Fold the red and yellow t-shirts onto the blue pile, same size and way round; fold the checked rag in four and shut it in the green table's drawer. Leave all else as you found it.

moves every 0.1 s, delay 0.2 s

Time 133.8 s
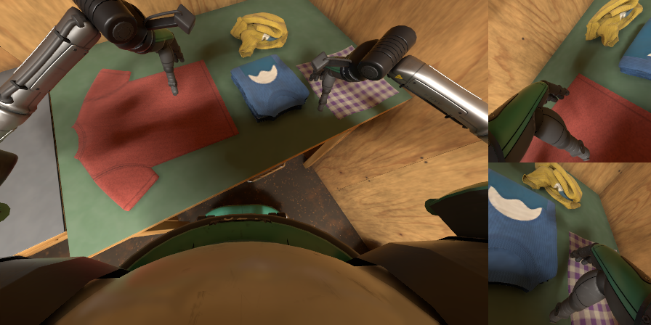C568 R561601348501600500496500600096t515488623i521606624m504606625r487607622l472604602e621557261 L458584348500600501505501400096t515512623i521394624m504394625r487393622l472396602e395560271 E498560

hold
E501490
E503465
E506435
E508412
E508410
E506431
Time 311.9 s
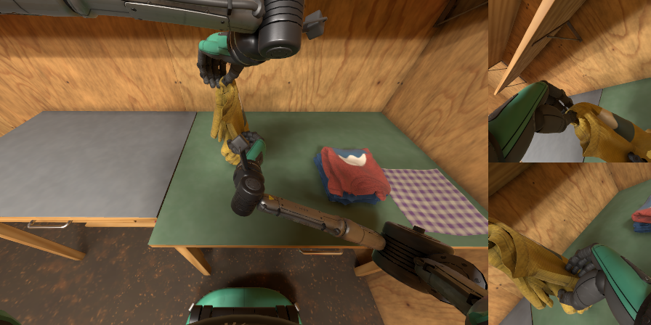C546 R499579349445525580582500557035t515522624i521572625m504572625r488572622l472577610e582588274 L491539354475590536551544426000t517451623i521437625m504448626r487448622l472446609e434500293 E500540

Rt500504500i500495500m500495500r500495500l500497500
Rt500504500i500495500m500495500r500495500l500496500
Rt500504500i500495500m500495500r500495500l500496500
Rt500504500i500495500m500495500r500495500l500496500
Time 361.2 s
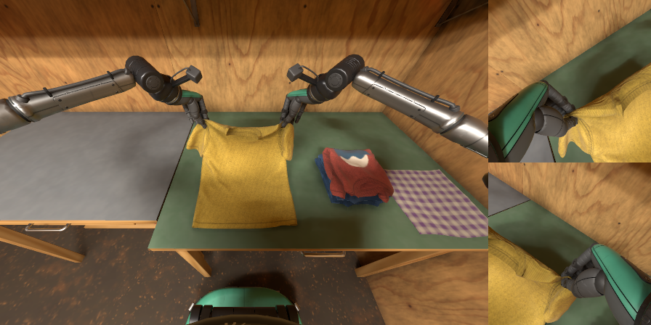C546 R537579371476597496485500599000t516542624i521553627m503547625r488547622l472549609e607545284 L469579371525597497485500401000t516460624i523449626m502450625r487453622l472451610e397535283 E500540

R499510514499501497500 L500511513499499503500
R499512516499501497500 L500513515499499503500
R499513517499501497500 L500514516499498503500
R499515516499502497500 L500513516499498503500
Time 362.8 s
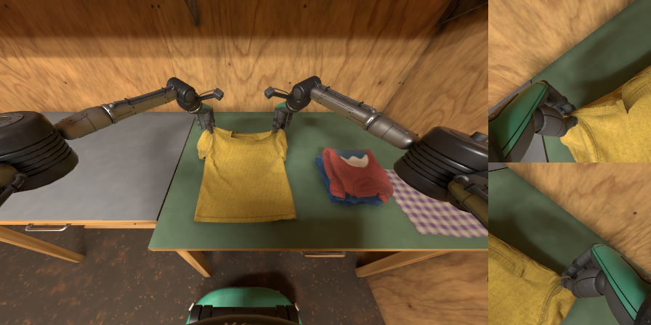C546 R537602394490599491493508599000t516542624i521553627m503547625r488547622l472549609e582550298 L469602392511599491494492401000t516459624i523449626m502450625r487453622l472451610e421543298 E500540

R500519510500501498500 L500519509
R500517509500501498500 L500518509500500502500
R499516508500500498500 L500517508501500502500
R499513506501500498500 L501514506501500502500
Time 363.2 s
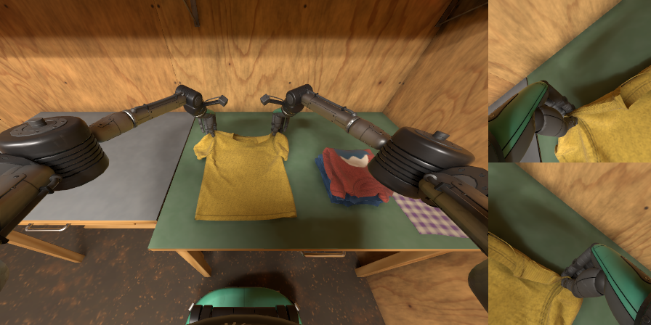C546 R537610398493599489494510599000t516542624i521553627m503547625r488547622l472549609e572551300 L469610397508599489495490401000t516459624i523449626m502450625r487453622l472451610e431547300 E500540

R500510504 L500510504
R501505502 L501505501
L500502500
R500500500
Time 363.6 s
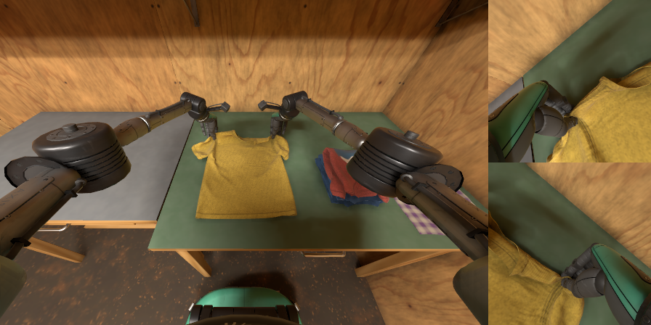C546 R537616401495599490494510599000t516542624i521553627m503547625r488547622l472549609e564552301 L469616400505599490496490401000t516459624i523449626m502450625r487453622l472451610e439550301 E500540

hold
hold
hold
hold
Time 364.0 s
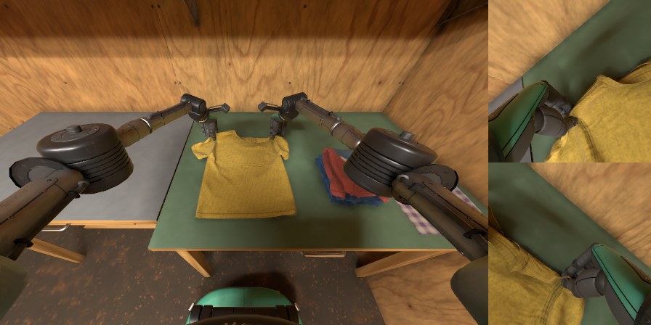C546 R537617401495599490495510599000t516542624i521553627m503547625r488547622l472549609e563552301 L469617400505599490496490401000t516459624i523449626m502450625r487453622l472451610e439550301 E500540

R500499500
hold
hold
hold
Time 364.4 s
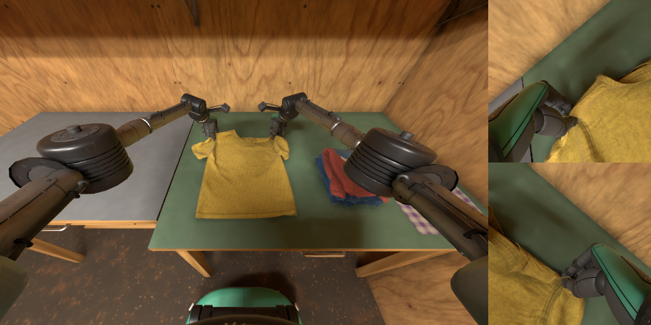C546 R537617401495599490495510599000t516542624i521553627m503547625r488547622l472549609e563552301 L469617400505599490496490401000t516459624i523449626m502450625r487453622l472451610e439550301 E500540

hold
hold
hold
hold
hold
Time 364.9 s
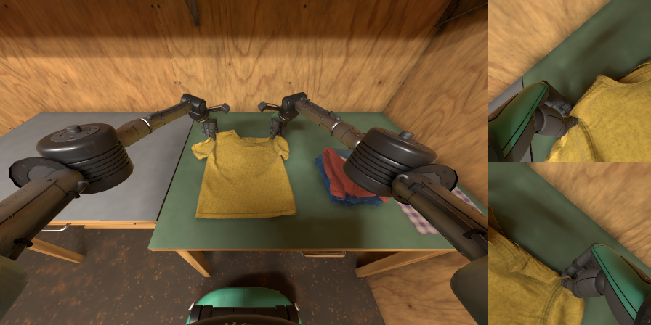C546 R537617401495599490495510599000t516542624i521553627m503547625r488547622l472549609e563552301 L469617400505599490496490401000t516459624i523449626m502450625r487453622l472451610e439550301 E500540

R501499500501500500500t502528486i498480491m502494496r500502500l500502500 L500499500501500500500t503473487i496518492m502507496r500499500l500499500
R501499500503500500500t500512494i499495498m501504499r499510501l499506501 L500499500503500500500t501488494i498503498m501497498r500493500l500494500
R501500500505500500500t499491499i500509500m500513500r499519500l499517501 L499499500505500501500t500508500i499489500m501485501r499482501l499485501e486496499
R501500500506500500500t498481501i500515499m500516501r500520500l500519500 L499499500506500500500t499517501i499483501m501485500r500480500l498480500
R502499501507500500500t498479501i500516498m501515500l501513499e518501497 L499499501507500500500t500520501i499482499m502487500l500485499
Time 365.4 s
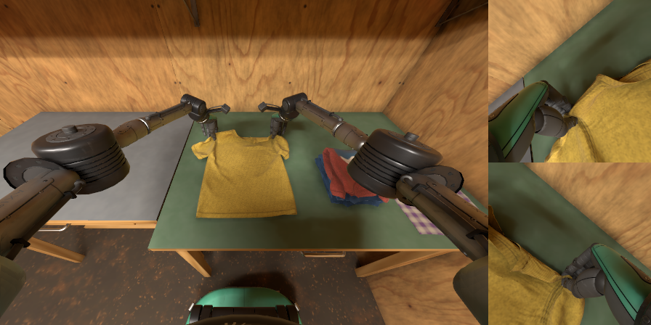C546 R537616401495600493495507600000t517542624i521555627m504550624r487553622l472553610e565553301 L469616400505600493496493400000t516459623i522447626m503447625r487449622l472447610e438550301 E500540

R502498502507500500500t499487501i500510499m501512500l501506499 L498499502507500500500t500512501i499489499m501491500r501492499
R501497503507500500500t500496500i500503500l501505499 L498498503507500500500t500504500i499496499m500495500l501496500
R500498503507500500500m500503501r500501499 L499498503507500500500
R501498503506500500500t500501500 L499498503505500500500t500499500i500501500
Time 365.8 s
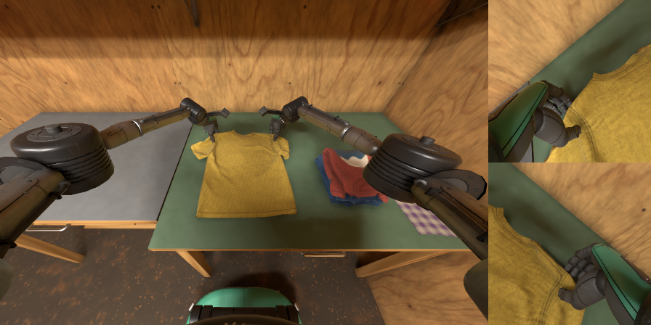C546 R538616403495600502494497600032t515523624i521570625m504568625r487570622l472569609e572554299 L468616401505600503496503400032t515477624i521429625m504431625r488430622l472429609e432549300 E500540

R501498502504500501500 L500497503504500499500
R501499501 L500498502
L500499501501500500500
hold
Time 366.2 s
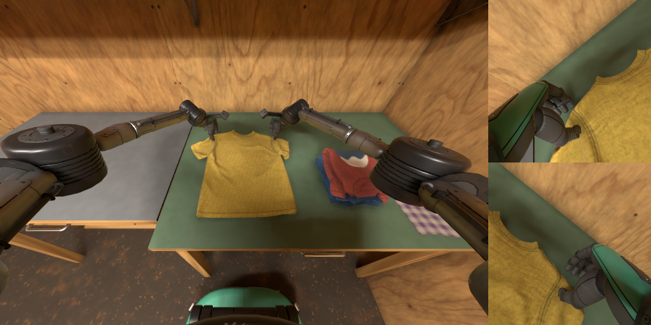C546 R538615404495599510495490599032t515523624i521570626m504570626r487570621l473573609e575555298 L468615403505599510496510401031t515476625i521430625m504430625r488429621l472427610e429549299 E500540

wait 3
R501493500 L499494500
R501486500 L499487501
R503479500 L497479501
R503476499 L497475500
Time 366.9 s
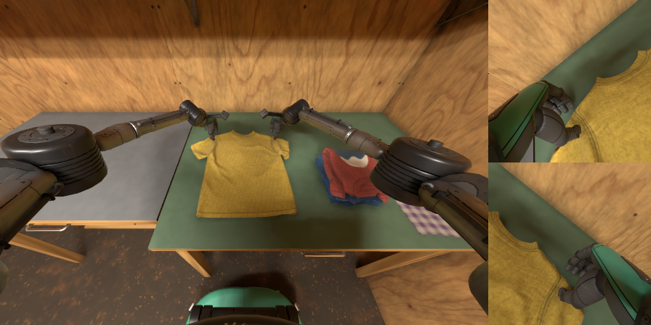C546 R538615404495599510495490599032t515523624i521570626m504570626r487570621l473573609e576555298 L468615403505599510496510401031t515476625i521430625m504430625r488429621l472427610e429549299 E500540

R504474498502499500500 L494473499500501500500
R504476495504499500500 L494473497500503499500
R506478492505499500500 L492475493500504498500
R505478488505499501500e527492491 L491475489499504498500e477486493
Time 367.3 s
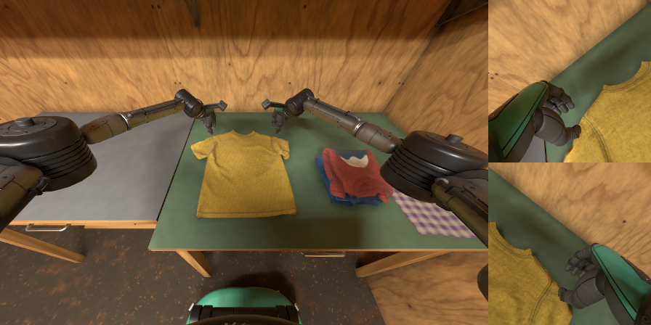C546 R539606404494599511494489599031t515523624i521570626m504570626r487570621l473573609e580551298 L466605403505599510495510401031t515476625i521430625m504430625r488429621l472427610e425545299 E500540

R505479483505498501500 L489476484499504499500
R505481479505498500500 L489477480500504499500
R505483475505499500500 L488478477500505498500
R505485473505499501500 L487479474499505498500
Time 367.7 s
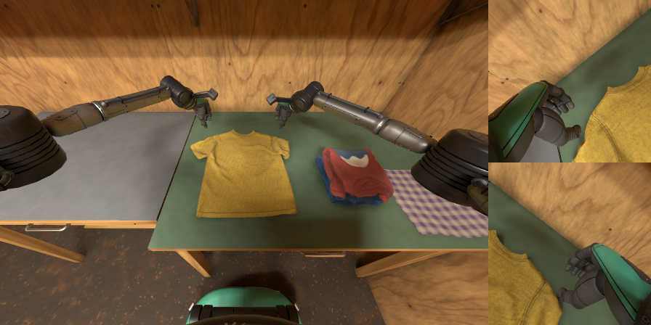C546 R541596400494598518493481598031t515523624i521570626m504570626r487570621l473573609e591548294 L463595399507599509490510401031t515476625i521430625m504430625r488429621l472427610e416539296 E500540

R505489471504499501500 L486482472499504498500
R504492472503498501500 L487485472499503498500
R503495476503498501500 L489489475499503499500
R503497482 L492493481
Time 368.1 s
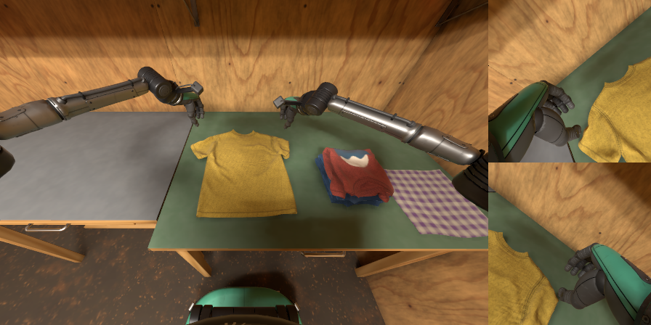C546 R543590389493596526491474596031t515523624i521570626m504570626r487570621l473573609e603548287 L458587389510599509484511402031t515476625i521430625m504430625r488429621l472427610e403536288 E500540

R502499490501500500500 L495497490
R500499496 L498499497499501499500
hold
R500500500
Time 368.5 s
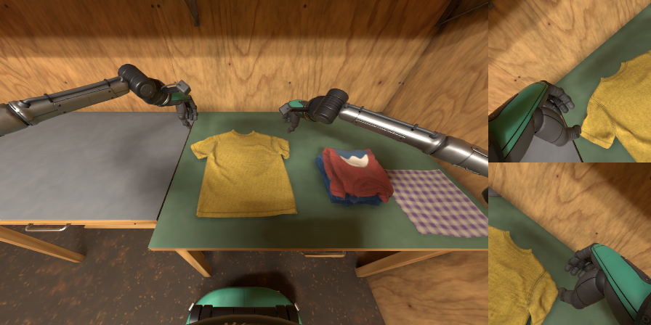C546 R544588382492595529490470595031t515523624i521570626m504570626r487570621l473573609e609548282 L454583381511599509481511402031t515476625i521430625m504430625r488429621l472427610e396535282 E500540

B501500500
B506496500
B514489501
B521483501
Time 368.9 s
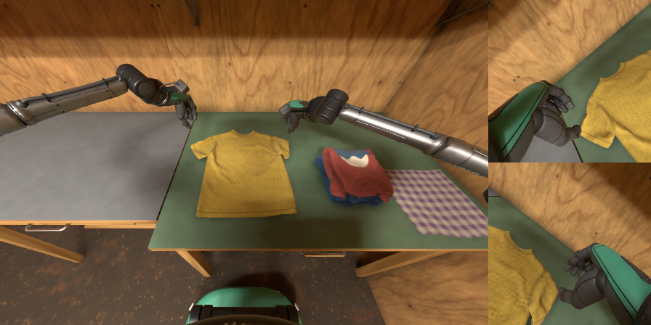C546 R544588381492595529490470595031t515523624i521570626m504570626r487570621l473573609e609548281 L454583381512599508481510402031t515476625i521430625m504430625r488429621l472427610e396535282 E500540

B523482501
L503501502500500501500 B520484500
B512490501
hold
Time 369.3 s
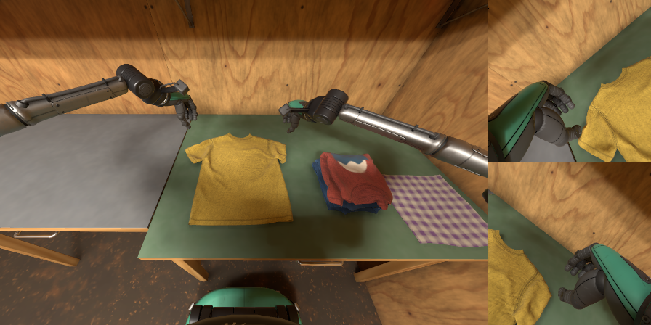C546 R544589381492595529490470595031t515523624i521570626m504570626r487570621l473573609e609548281 L454584381512599508481510402031t515476625i521430625m504430625r488429621l472427610e396535282 E500540

hold
hold
hold
hold
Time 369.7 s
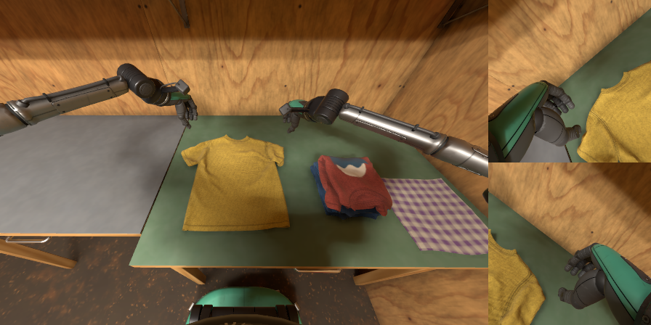C546 R544588381492595529490470595031t515523624i521570626m504570626r487570621l473573609e609548282 L454583381512599508481510402031t515476625i521430625m504430625r488429621l472427610e397535282 E500540

hold
hold
hold
hold
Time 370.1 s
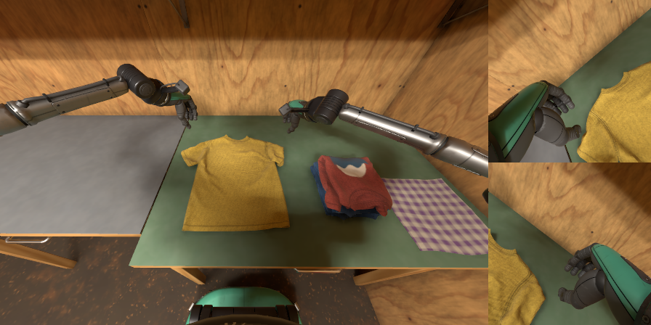C546 R544589381492595529490470595031t515523624i521570626m504570626r487570621l473573609e609548281 L454584381511599508481510402031t515476625i521430625m504430625r488429621l472427610e396535282 E500540

hold
R500500500499498499500t500497500i500503500m500503500r500503500l500503500 L505500494500502501500t500502500i500498500m500498500r500498500l500498500
R500500499498495499500t500496500i500504500m500504500r500504500l500504500 L511500487500505501500
R500500498497492498500 L517500480500508501500
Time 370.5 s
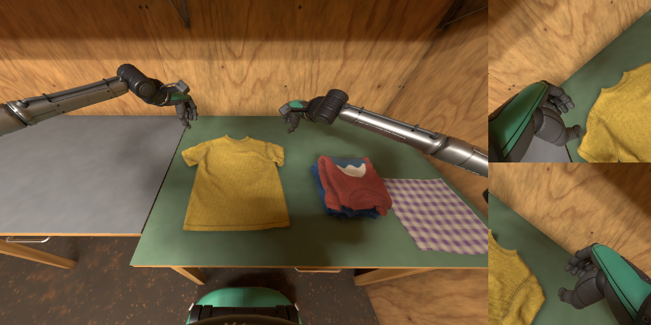C546 R544588381492595529490470595031t515523624i521570626m504570626r487570621l473573609e609548281 L454583381512599508481510402031t515476625i521430625m504430625r488429621l472427610e396535282 E500540

R501501498497490498500 L521500475499511502500
R500502498496488497500 L525501471499512503500
R500503498495487497500 L528502469499513503500
R500503498495487497500 L529504468499514502500
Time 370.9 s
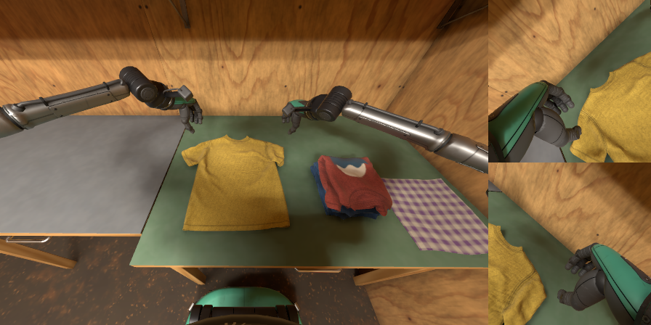C546 R544589381492597525480474594039t515520624i521574626m504574626r487574621l473576609e609547281 L461584374510599507471509405035t515478625i521428625m504428625r488427621l472426610e395536281 E500540

R500504498495487497500 L528505469499514502500e500498500
R500505498495486497500 L528505469499513502500
R500505499495486497500 L529505470499513502500
R499505499496487496500 L530506470498514503500
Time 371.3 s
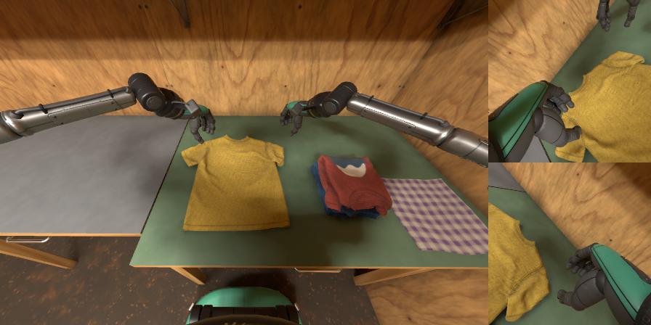C546 R544591380493598516462482591039t515520624i521574626m504574626r487574621l473576609e609545282 L472585361507600504453507412035t515478625i521428625m504428625r488427621l472426610e394536280 E500540

R499505500496487496500 L530506471498514503500
R500506500495487497500 L529506471499514502500
R500506500495487497500 L529507472499514502500
R500506499495487497500 L529507472499513502500e511499510
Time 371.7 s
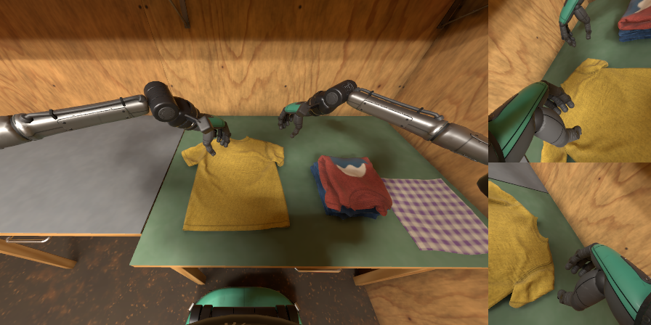C546 R544593379496600508444491582039t515520624i521574626m504574626r487574621l473576609e606545285 L484588348503600502436503423035t515478625i521428625m504428625r488427621l472426610e396536282 E500540

R499506500496487497500 L530507472499513502500
R499507500498488498500 L530507473500513501500
R499508500499489499500 L531509472500514501500
R498508500500489500500 L532510472500513500500
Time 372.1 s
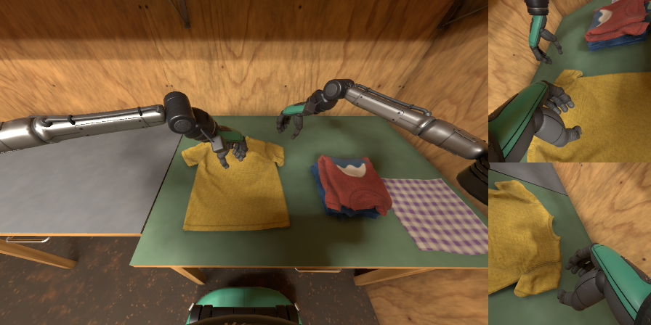C546 R544596379499600501429499571039t515520624i521574626m504574626r487574621l473576609e601546288 L496591337500600500423501436035t515478625i521428625m504428625r488427621l472426610e400536285 E500540

R496508500500489500500 L533511471500513500500
R495509500500490500500e491502505 L533512472500513499500
R496510500500490500500 L532513473500513499500
R496511500501490500500 L531515474500513500500e522507512
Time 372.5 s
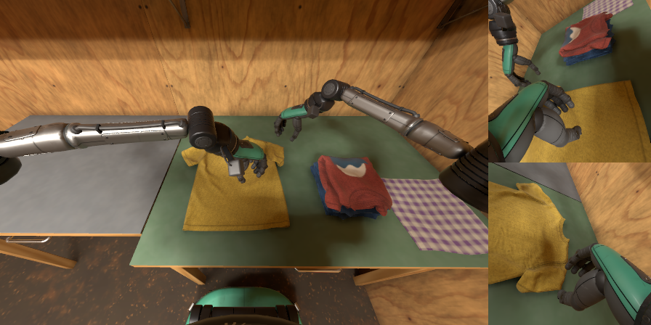C546 R543599379500600500419500558039t515520624i521574626m504574626r487574621l473576609e598549290 L509595325499600500412500452035t515478625i521428625m504428625r488427621l472426610e407539290 E500540

R496513500500489500500 L530517476500513500500e524507512
R496514500500489500500 L528518479500513500500e523509510
R497516500500490500500 L525520481499513499500e522511508
R499518500500494500500 L520523485500509499500
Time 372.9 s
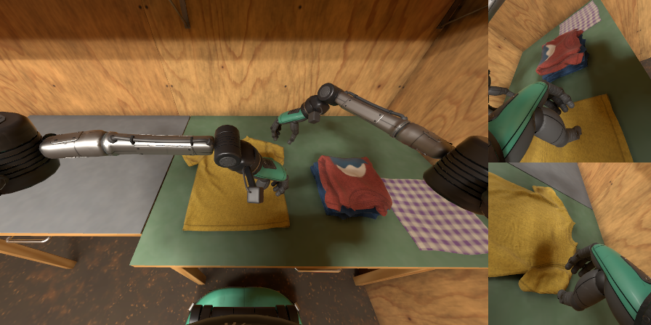C546 R541604379500600500411500546039t515520624i521574626m504574626r487574621l473576609e593550293 L522601315500600500405500470035t515478625i521428625m504428625r488427621l472426610e416542296 E500540

R500520500500497500500 L516525488500505500500
R500519500 L512523491
R500516499 L508519494
R500510500 L503511497
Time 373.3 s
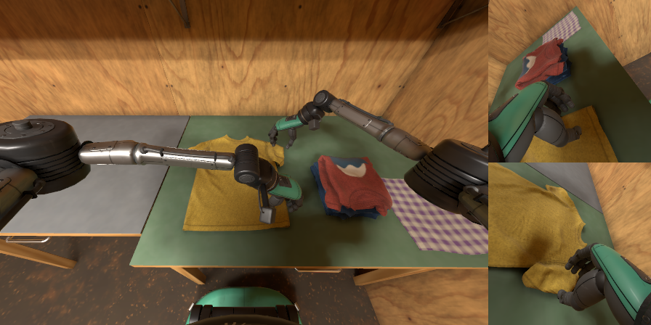C546 R541612379500600500407500537039t515520624i521574626m504574626r487574621l473576609e589554294 L531611308500600500401500483035t515478625i521428625m504428625r488427621l472426610e425547298 E500540

hold
L500500500
hold
hold
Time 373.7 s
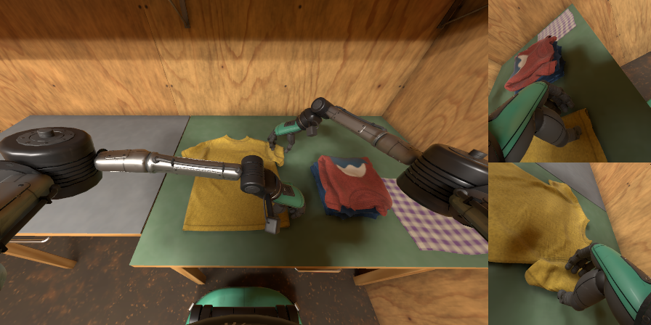C546 R541616379500600500407500536039t515520624i521574626m504574626r487574621l473576609e587556294 L533616307499600500401499483035t515478625i521428625m504428625r488427621l472426610e427550298 E500540

R501501499 L499502500
R501503499 L498504500
R500505500 L498506500
R500504500 L498505500
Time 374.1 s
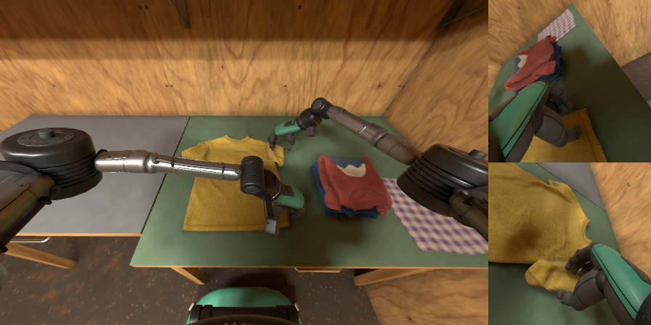C546 R541617379500600500407500536039t515520624i521574626m504574626r487574621l473576609e587556294 L533617307500600500401500483035t515478625i521428625m504428625r488427621l472426610e427550298 E500540

R500503500 L499503500
hold
hold
hold
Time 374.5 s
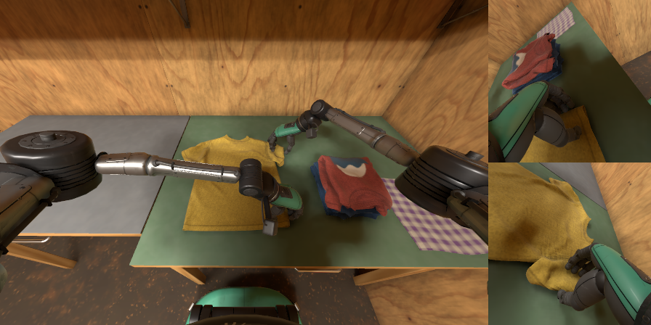C546 R541618379500600500407500536039t515520624i521574626m504574626r487574621l473576609e587556294 L533619307500600500401500483035t515478625i521428625m504428625r488427621l472426610e427551298 E500540

L500501500
R500501500
R500503500 L500503499
R500504499 L500503499
R500504499 L500504500
R500503500 L500503500
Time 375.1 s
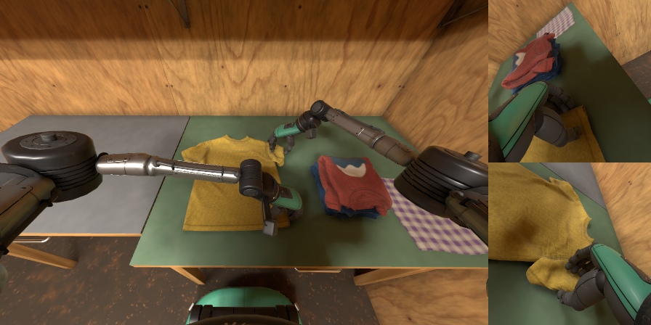C546 R541619379500600500407500536039t515520624i521574626m504574626r487574621l473576609e586557294 L533619307500600500401500483035t515478625i521428625m504428625r488427621l472426610e427552298 E500540

R500503500 L500504500
hold
L499504500
Rm499501500
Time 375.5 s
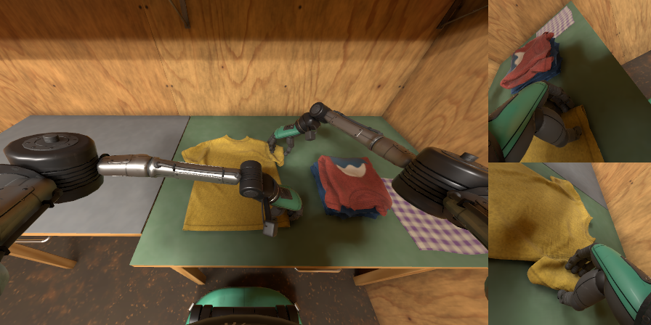C546 R541620379500600500407500536039t515520624i521574626m504574625r487574621l473576609e586557294 L533620307500600500401500483035t515479624i521428625m504428625r488427621l472426610e427552298 E500540

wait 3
R500503501
R500504501 Lt499500500
R500504500
Ri500501500m500501500
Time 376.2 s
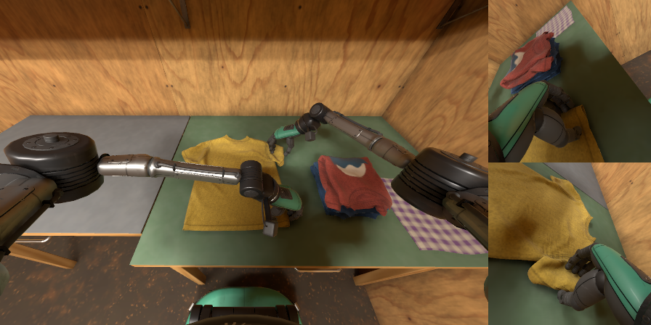C546 R541621379499600500407499536039t515519624i521574625m504574625r487574621l473576609e586558294 L533620307499600500401499483035t515478624i521428625m504428625r488427621l472426610e427552298 E500540

Lm501500500
Rm501501501
Rt500503500i500498500m501498501r500498500l500496500 Lt500498500i500502500m500503500r500503500l500502500
Rt500505500i500495500m500496501r500496500l500494500 Lt500495500i500505500m500505500r500505500l500504500
Rt500505500m500495500r500496500l500494500
R501504500t500505500i500495500m500495500r500496500l500495500 L500504500i500505500m500505500r500505500l500504500
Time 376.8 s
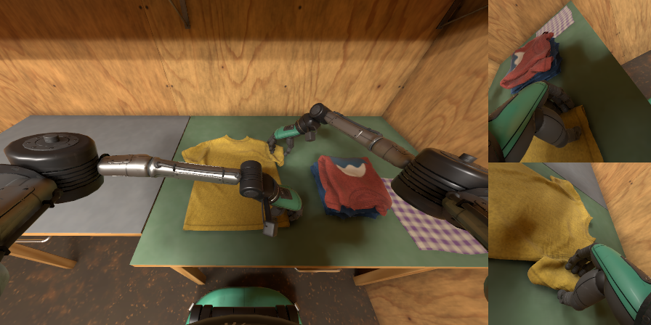C546 R541621379499600500407499536037t515521624i521573625m504573625r487573621l473574609e586558294 L533620307499600500401499483034t515478624i521429625m504430625r488429621l472427610e427552298 E500540

Rt500504500i500495500m500495500r500496500l500495500 Lt500495500i500505500m500505500r500505500l500505500
Rt500504500i500495500m500496500r500496500l500495500 Lt500495500i500505500m500505500r500505500l500506500
Rt500505500i500495500m500496500r500496500l500495500 Lt500499500i500505500m500505500r500505500l500506500
Rt500505500i500495500m500496500r500496500l500495500 Li500505500m500505500r500505500l500506499
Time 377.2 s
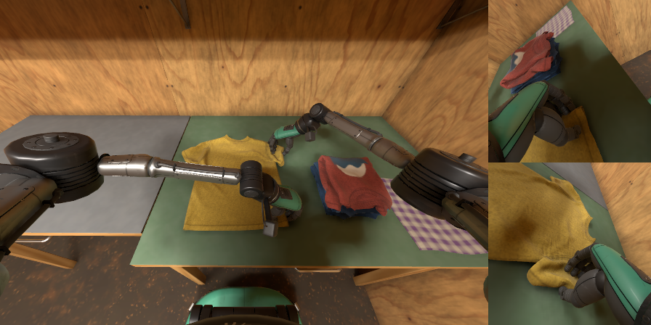C546 R541621379499600500407499536026t515526625i521568625m504567625r487568621l472567609e586558294 L533620307499600500401499483025t515476625i521436625m504436625r488435621l472432610e427552298 E500540

Rt500505500i500495500m500496500r500496500l500496500 Li500505500m500505500r500505500l500506500
Rt500505500i500495500m500496500r500496500l500496500 Li500505500m500505500r500505500l500506500
Rt500505500i500494500m500496501r500496500l500496500 Li500505500m500505500r500505500l500505500
Rt500505500i500494500m500496501r500496500l500496500 Li500506500m500505500r500505500l500506500
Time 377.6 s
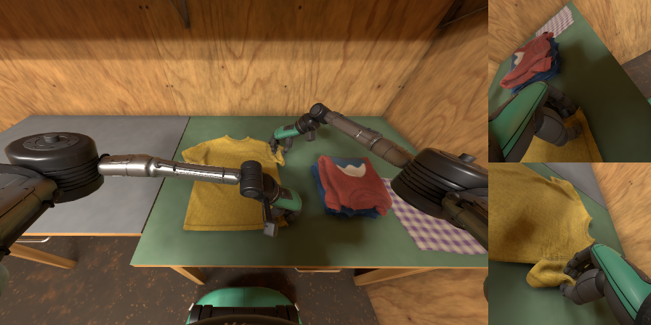C546 R541620379499600500407499536015t515532625i521563626m504562625r487563621l472561609e586558294 L533620307499600500401499483019t514476625i521442626m504442625r488441622l472440609e427552298 E500540

Rt500505500i500494500m500495500r500496500l500496500 Li500506500m500505500r500505500l500506500
Rt500505500i500493500m500495500r500496500l500495500 Li500506499m500505500r500505500l501506500
Rt500506500i500493500m500495500r500495500l500495500 Li500506498m500505500r500505500l501505500
Rt500506500i500497499m500494500r500495500l500495500 Lt501495500i500502500m499500500r500505500
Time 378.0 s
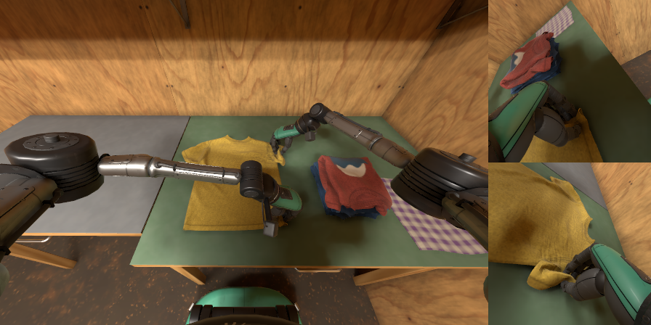C546 R541620379499600500407499536005t515537625i521557626m504557625r487558621l472556609e586558295 L533620307499600500401499483013t514476624i521448626m504448625r488448622l472447610e427552298 E500540

Rt500509499m500494499r500495500l501495500 Lt502483497i499506498m500502499
Rt500505498i500497498m500498499r500495500 Lt503471492i498512495m500505497
Rt501516494i499488497m500496498r500494500 Lt504466487i498517492m501508496
Rt503527488i498482494m501493496 Lm501508496
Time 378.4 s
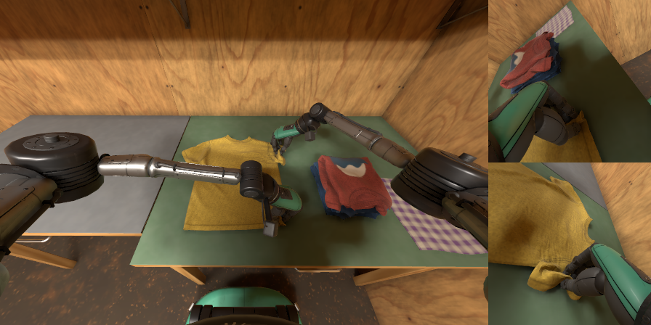C546 R541620379499600500407499536001t515538626i521556626m504554626r487552622l472550609e586558295 L533620307499600500401499483002t515470624i520454624m504451625r488453622l473451610e427552298 E500540

Rt504535483i498478491m501490495 Lt505470488i501517492
hold
Lt504469487m500508496
hold
hold
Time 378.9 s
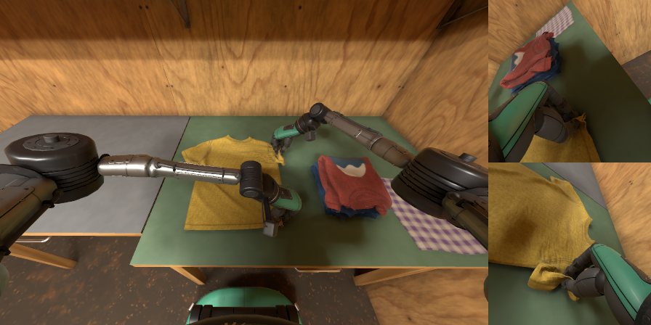C546 R541620379499600500407499536000t514539625i520553626m504554626r487547622l473549609e586558294 L533620307500600500401500483000t515467624i521453624m505453624r488453622l473451610e427552298 E500540

R501502500 L500502500
R501499499 L500500500
R500494500 L499497500
R499489500 L499493500
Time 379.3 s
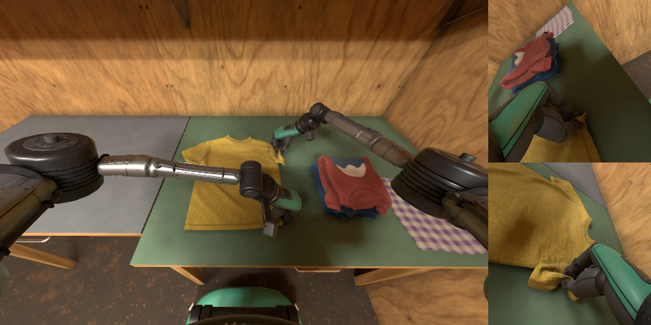C546 R541620379499600500407499536000t515539625i521553626m504554626r487547622l473549609e586558294 L533620307500600500401500483000t515467624i521453624m508453625r488453622l473451610e427552298 E500540

R498484500 L498491499
R497484499 L498490499
R495485499500500499500 L497491500500500499500
R494486500500500498500e502489503 L497491500500500498500
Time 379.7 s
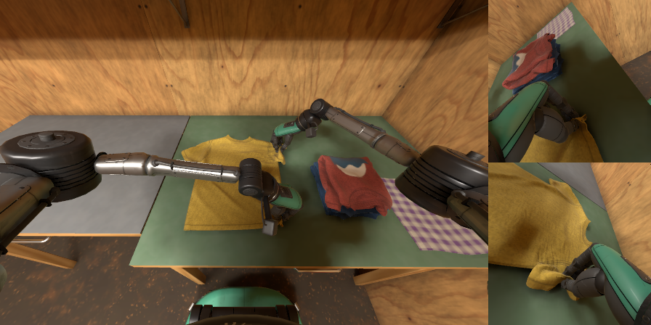C546 R541616379500600500407500536000t515539625i521553626m504554626r487547622l473549609e587556294 L532618307500600500401500483000t515467624i521453624m508453625r488453622l473451610e426551298 E500540

R493486500500500497500e500488503 L496492500500500497500e491495498
R492486500500500497500 L495492500500500497500
R490488499500499497500 L494493500500500497500
R490490499500499497500 L494494499500500497500
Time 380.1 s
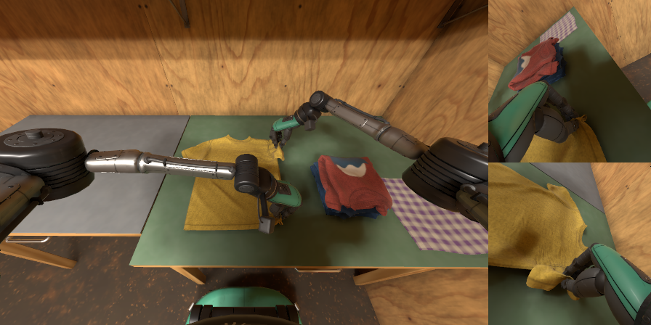C546 R538610379502600500407502536000t515539625i521553626m504554626r487547622l473549609e588552295 L531614307502600500401502483000t515467624i521453624m508453625r488453622l473451610e423550297 E500540

R491492500500500497500 L494495500
R493494500 L496496500499500498500
R496496500
hold
